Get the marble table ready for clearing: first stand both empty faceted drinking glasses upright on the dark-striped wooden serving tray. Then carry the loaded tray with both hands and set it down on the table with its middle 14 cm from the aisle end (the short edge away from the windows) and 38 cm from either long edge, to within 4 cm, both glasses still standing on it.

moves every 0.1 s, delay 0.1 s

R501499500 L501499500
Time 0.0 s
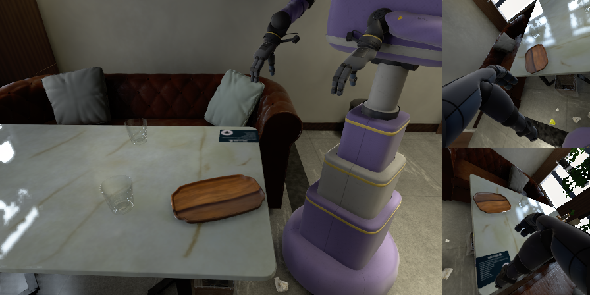C532 R538582509500600501427501432083t517489604i526592607m507592607e588523590 L594575458500600500574500567083t517511604i526408607m507408607e665530419

Rt500498499i500502499m500502499
Rt500492497i500508496m500508496
R502498500t498486492i500515491m500515491
Rt500484488i500518488m500516489
Rt499487489i500514489
Rt501493493m500508493 L502499500
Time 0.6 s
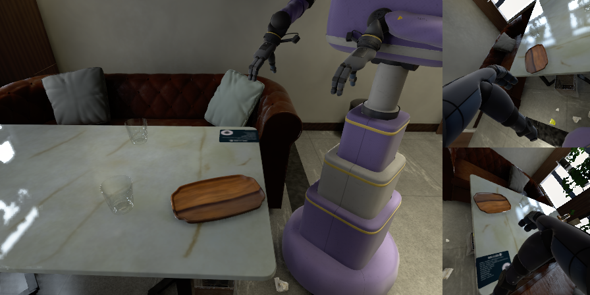C532 R538582509500600501427501432083t516474595i526608597m507608597e588523590 L594575458500600500574500567083t517511604i526408607m507408607e665530419

Rt503496497
Rt505498498
Rt502499499
R499497498500501500500t498504502i500495504m500495504 L500497498500501500500t500493501i500508500m500508500
R493491494499503499500t497504503 L497492492500504500500t500489501i500512500m500512500
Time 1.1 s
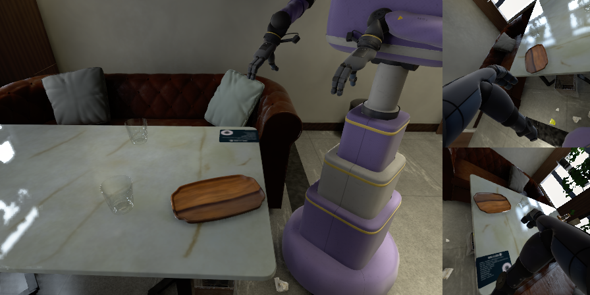C532 R538582509500600501427501432083t519469591i526613592m507613592e588523590 L594575458500600500574499567083t517511604i526408607m507408607e665530419

R486483488497505498500i500495504m500495504 L493485484499507501500t500488501i500512500m500512500
R479474481496508498500t500502502i500499500m500499500 L488478475499511501500t500487500i500512500m500512500
R473468476495510497500t500504503i500495502m500498501 L485473469499514500500t500488500i500512500m500512500
R470464473495511496500t500501501i500499501m500499501 L483469465498516500500t500487500i500512500m500512500e496474465
R470464473495512496500t500503502i500495503m500498502 L482468464498516501500t500488500i500512500m500512500e496470465
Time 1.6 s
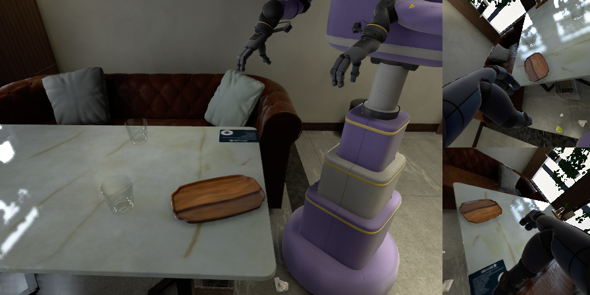C532 R526570499505600494418500443083t517474595i526607596m507607596e581526582 L588565446500600498585501552049t517492606i526428607m507428607e665524408

R470464473494512497500t500497498i500501500m500501500 L482468464498516501500t500494500i500503500m500501500
R469463473493512497500t500499499 L482467464498517501500t500501500i500501500m500501500
R469463473494512498500 L482467464499517501500t500498500i500503500m500503500
R470463473494512498500 L482468464499516501500t500494499i500506499m500504499
R470463473493512498500 L482468463498516501500t500499500i500502500m500502500
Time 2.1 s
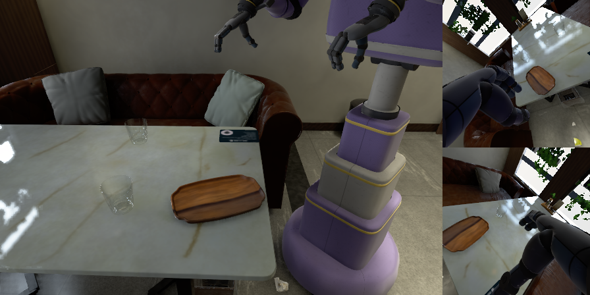C532 R509551484508598481407500463083t517474594i526607597m507607597e569529563 L577548426497600495597504523033t517485606i526435607m507435607e664508391

R470464473493512498500 L482468464498517501500t500494499i500505499m500503499
R469463473493512499500 L481467464499517501500t500501500i500501500m500501500e496467484
R470464474494512499500 L482469465499516501500t500494499i500505499m500503500e495468487
R472465475494511500500 L484470467498515501500t500501500i500499500m500499500
R476469477494510500500 L486473471499514501500
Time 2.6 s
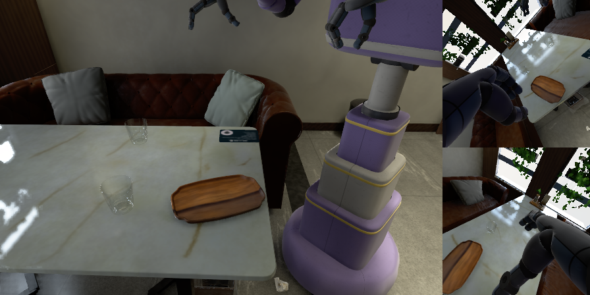C532 R492532468506594467401501485083t517474594i526607597m507607597e556525541 L566531405494600494600506492024t517479605i526440606m507440606e663491382

R481476483495508500500 L489479478499511501500t500503501
R488483490497505500500 L494486486499507501500
R495491496 L498493495500504501500
L501497500
R502499501
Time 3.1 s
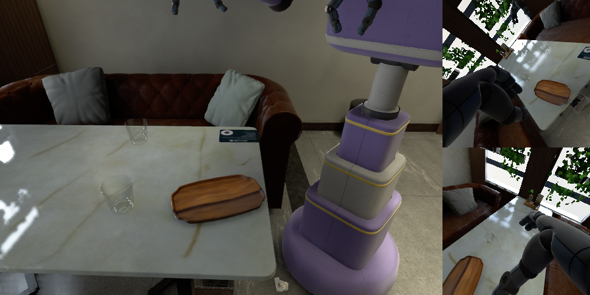C532 R484523461503592461400501495083t517474594i526607597m507607597e551518529 L561523396491599494597507477028t517482606i526438606m507438606e661484380

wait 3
R502498501 L502498501
hold
L502498501
L502499501
hold
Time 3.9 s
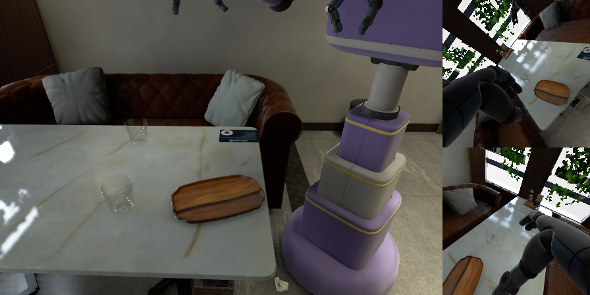C532 R484523461502592461400500495083t517474594i526607597m507607597e551518530 L562523397491599494597507477028t517482606i526438606m507438606e661484380

hold
R501498501
hold
Re496502499 L501498501e498501500
Le497502499
R502498500e496505497 Le498505499
Re496505496 L502497500e498506500
Re495507496 Le498507499
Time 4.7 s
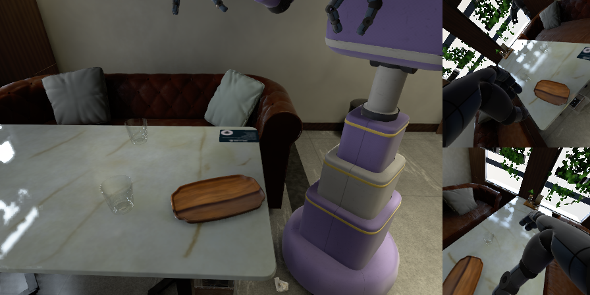C532 R484522461502592461400500495083t517474594i526607597m507607597e549520529 L562523397491599494597507477028t517482606i526438606m507438606e661485380

R501497501e495508495 Le497507499
Re494508495 L501498501e497508499
Re494509495 Le496509499
Re493510494 Le496510499
Re493510494 Le496510499
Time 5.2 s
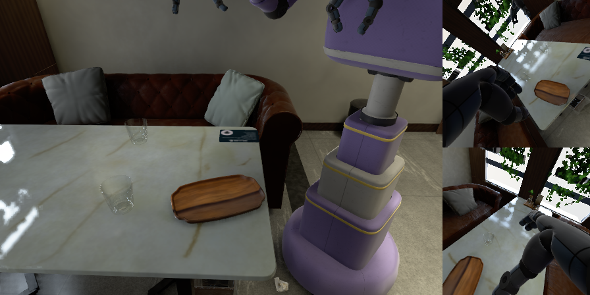C532 R484522461502592461400500495083t517474594i526607597m507607597e547525528 L562523396491599494597507477028t517482606i526438606m507438606e660490379

Re493510494 Le496510499
Re492509494 Le496510499
Re492510494 L502498501e496510499
Re492510493 Le496511499
Re492510492 Le495511499
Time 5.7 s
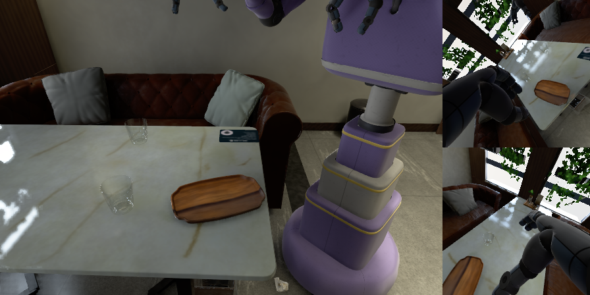C532 R484522461502592461400500495083t517474594i526607597m507607597e543531525 L562523396491599494597507477028t517482606i526438606m507438606e659495378

Re492509492 Le495511500
Re493508493 Le495511500
Re493508493 Le495510500
R502498501e493508493 Le495510500
Re493508493 Le495510500
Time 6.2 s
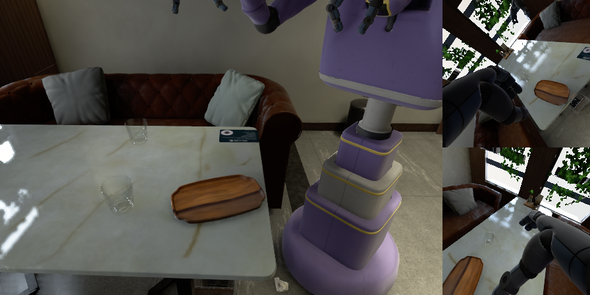C532 R484522461502592461400500495083t517474594i526607597m507607597e539536521 L562523396491599494597507477028t517482606i526438606m507438606e657501377

R501498501e493507493 Le494510500
Re493507493 Le494510500
Re493507493 L502499502e494510500
Re493507493 Le494510500
Re494506494 Le495509500
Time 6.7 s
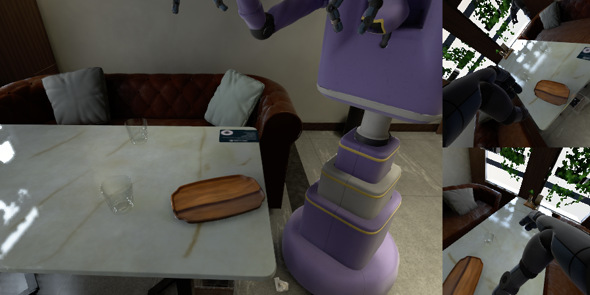C532 R484522461502592461400501495083t517474594i526607597m507607597e535540518 L562523397491599494597507477028t517482606i526438606m507438606e655506377

Re496504495 L501499500e495507500
R502499501e497504496 Le496506501
Re498503497 Le497504500
Re498503497 Le497504500
R501499500
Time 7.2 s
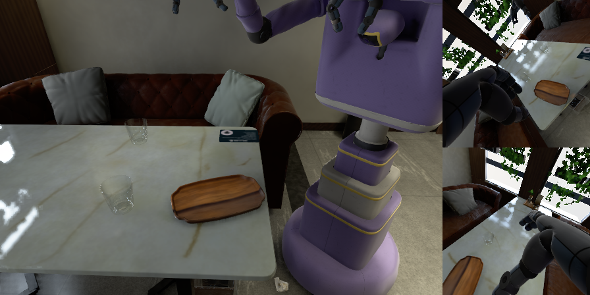C532 R484522461502592461400501495083t517474594i526607597m507607597e532543515 L562523397491599494597507477028t517482606i526438606m507438606e654510376

hold
hold
L502500501
hold
hold
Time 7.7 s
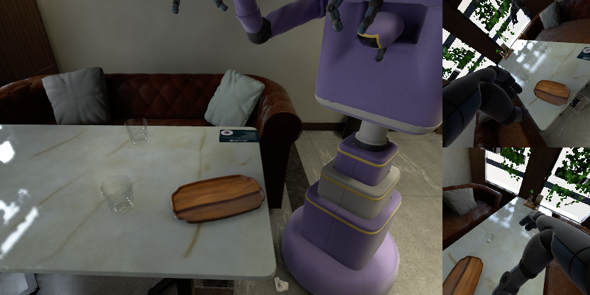C532 R484522461502592461400501495083t517474594i526607597m507607597e532543515 L562523397491599494597507477028t517482606i526438606m507438606e654510376

hold
R501500501 L501500500
R501502501e500504498 L501502500e496507501
R501506500e500508496 L501506501e495514501
R501510500e500512496 L501511501e494518500
R501512500e499515496 L501513500e495520500
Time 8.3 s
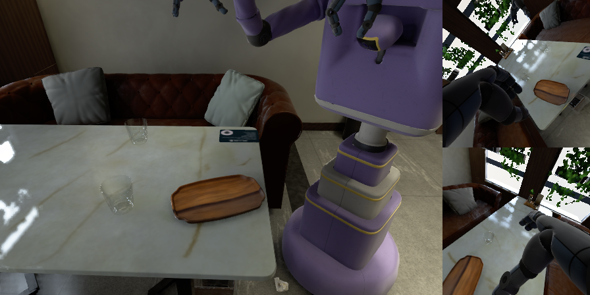C532 R484525461503592461400501495083t517474594i526607597m507607597e532545514 L562526396491599494597507477028t517482606i526438606m507438606e653513376

R502516500e498519496 L501516500e495523499
R502519500e498522496 L501520500e494526498
R501522500e499525496 L501523501e495529498
R501525501e500527496 L502525501e495530498
R501522501e499525496 L502522500500500499500e495526498
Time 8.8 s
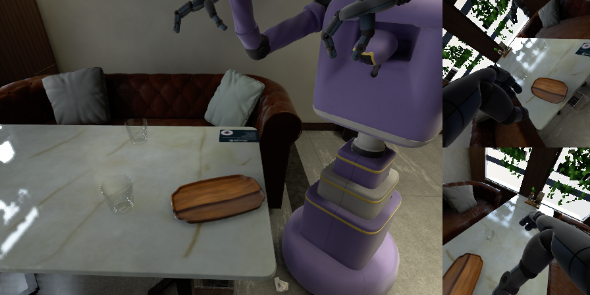C532 R484536461502592461400501495083t517474594i526607597m507607597e532556513 L562537396491599494597507477028t517482606i526438606m507438606e651527375

R501520500e497523497 L501520500e495525497
R501520500e496522499 L501520501e495526497
R501519501e495521501 L501519501e496525497
R501518501e493519503 L501518500e496523497
R501519501e491519507 L501520500e496525496
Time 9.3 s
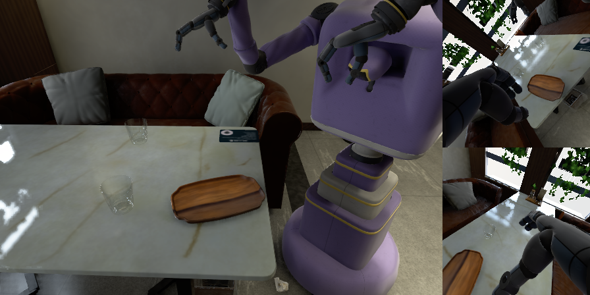C532 R483548461502592461400501495083t517474594i526607597m507607597e530570512 L562549396492600494597506477028t517482606i526438606m507438606e649541373

R501521500e490519510 L501521500e496526496
R501519500e490517509 L501519500e496525496
R501518501e491517507 L501518501e495524496
R501519501e492518507 L501519501e495524496
R501519500e492517506 L501519500e496524496
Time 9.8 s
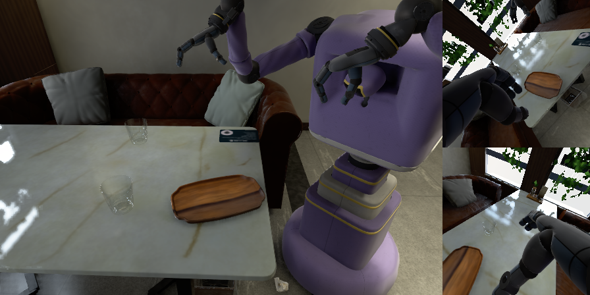C532 R483560461502592461400500495083t517474594i526607597m507607597e525580517 L561561396492600494597506477028t517482606i526438606m507438606e647554371

R501519500e492517506 L501519500e496524496
R501518501e492517506 L501518500e495523496
R501518501e492517505 L501518501e495523495
R501517500e491516504 L502518501e495524495
R501519500e491517505 L502520500e495526495
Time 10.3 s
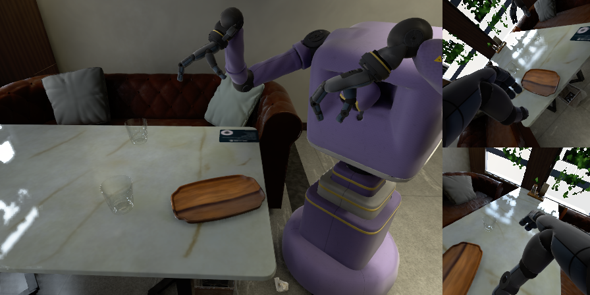C532 R483571461502592461400500495083t517474594i526607597m507607597e521590521 L561572396492599494597506477028t517482606i526438606m507438606e645567368

R501519501e492517505 L501519500e494525495
R501520501e492518505 L501520501e494525495
R502521500e492518505 L501521501e494525495
R502519500e492517504 L501519500e494524495
R501518501e492516503 L501518500e494524495
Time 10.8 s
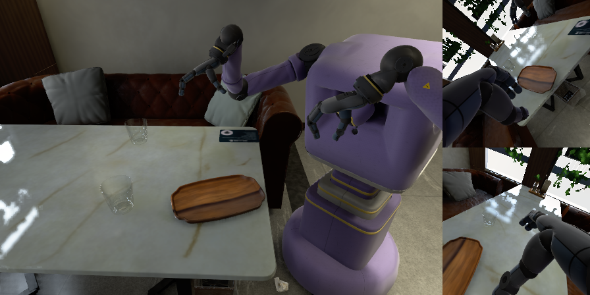C532 R483583461502592462400500495083t517474594i526607597m507607597e516600524 L561584396492600494597506477028t517482606i526438606m507438606e642581365

R501518501e492517503 L501519501e494524495
R501519501e492517503 L501519501e494524494
R501520501e492517504 L502519500e493525494
R501520500e492517503 L502520500e493526494
R502518500500500500500e492517502 L501519501e493525494
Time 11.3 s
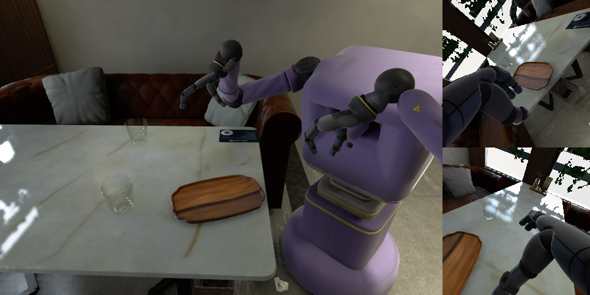C532 R483594461502592462400500495083t517474594i526607597m507607597e512610527 L561595396492600494597506477028t517482606i526438606m507438606e639594362

R502518501e492517503 L501519501e493525494
R502518501e492517503 L502518501e492525494
R501519501e492518502 L502519501e492525494
R501518501e492518501 L501518501e492525494
R502514501e492516500 L502515501e491522494
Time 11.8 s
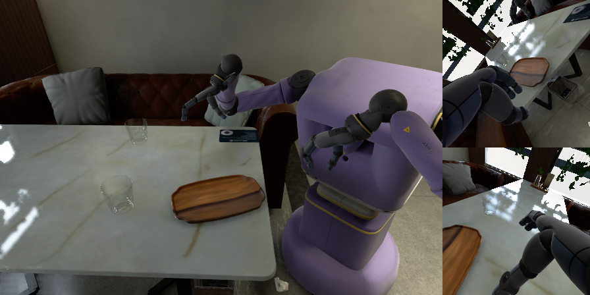C532 R483605461502592462400500495083t517474594i526607597m507607597e507619530 L562606396492599494597506477028t517482606i526438606m507438606e635607358

R502510501e492513499 L502511501e491519495
R502507501e495510499 L502507501e494514497
R502504501e498506500 L502504501e497509498
L502501501500500501500e499505499
R502500501 L502500501e500504500
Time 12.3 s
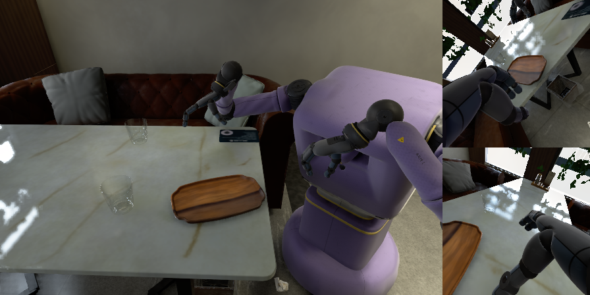C532 R484610461502592462400500495083t517474594i526607597m507607597e504625530 L562611397492599494597506477028t517482606i526438606m507438606e631615356

R501499500 L501499500
hold
hold
R494500493498502500500e499498500
R485500486496504500500e498493500
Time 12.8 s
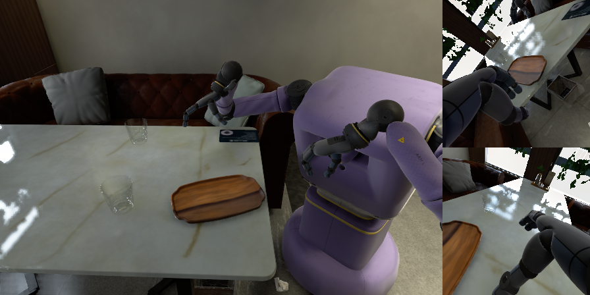C532 R484610461502592461400500496083t517474594i526607597m507607597e504625530 L562611397491599494597507477028t517482606i526438606m507438606e631615356

R475499479494506501500e497490496
R468499472492507501500e497495486
R464499468490508501500e498501475
R462500465490509501500e499504470
R462502465490509501500e499503468
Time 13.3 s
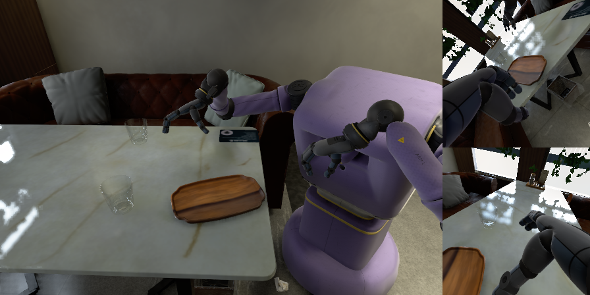C532 R467610446496586449400500508083t517474594i526607597m507607597e503622525 L562611397491599494597507477028t517482606i526438606m507438606e631615356

R462504466490509502500e501505466
R462506466490509503500e504507463
R463508465490509503500e505504463
R463510466491509503500
R463512466491509503500
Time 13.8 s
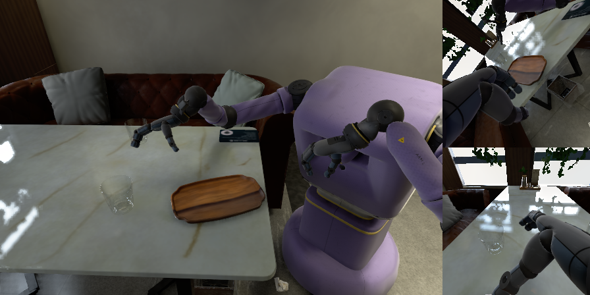C532 R445613427484575436403500525083t517474594i526607597m507607597e504623507 L562611397491599494597507477028t517482606i526438606m507438606e631615356

R465512468491509504500
R468511470492508504500
R476508477494506503500
R485505484496504502500
R493502492497503501500
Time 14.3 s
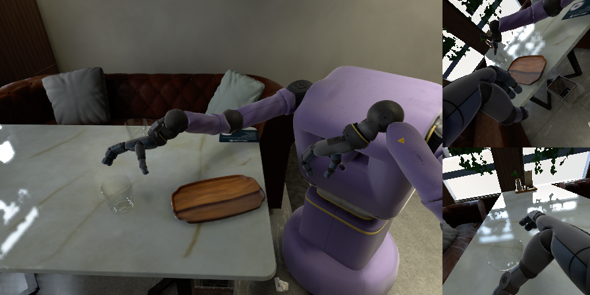C532 R428620412472565430407500538083t517474594i526607597m507607597e508619489 L562611396492599494597507477028t517482606i526438606m507438606e631615356

R499500498
hold
hold
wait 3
R502498502
hold
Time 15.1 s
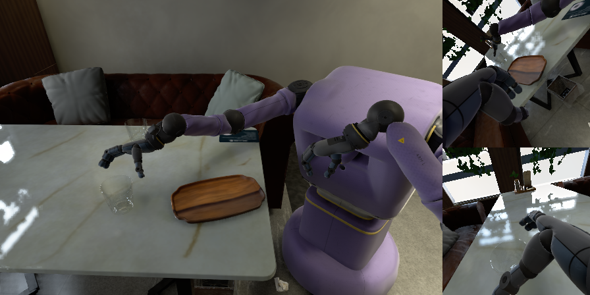C532 R426620410470564429408500539083t517474594i526607597m507607597e509618486 L562611397491599494597507477028t517482606i526438606m507438606e631615356

hold
hold
R503498500502498501500t500505505i500488508m500488508
R504497499504497502500t500510507
R505495499506495503500t500510506i500488507m500488507
R506494498509493503500t500507504i500488504m500488504
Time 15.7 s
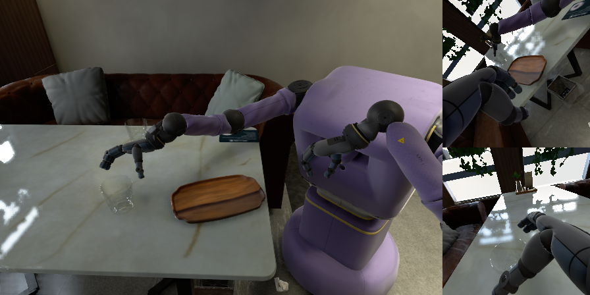C532 R427620410471566430407498537083t517478598i526599602m507599602e509618486 L562611397492599494597507477028t517482606i526438606m507438606e631615356

R506493497510493504500t500505502i500488502m500488502
R508493496510492505500t500504502i500490501m500490501
R508494497511492506500t500510503i500487500m500487500
R507494498511492506500t500510503i500487500m500487500
R508494497511492507500t500509502i500487500m500487500
